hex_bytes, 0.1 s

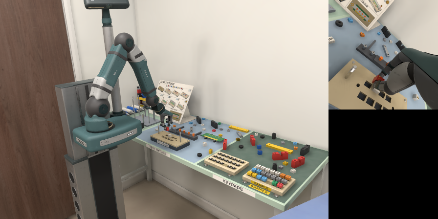R -16 569 1459, -2 100 3, 77 -1 64, 3, tips 16 32 124, 16 56 126, 6 45 63. Base. Camera 1518, -2 30 96, 100 6 0

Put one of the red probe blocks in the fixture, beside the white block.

8057FD8047FE7F77F3FFF800800800800800800800800800800800800
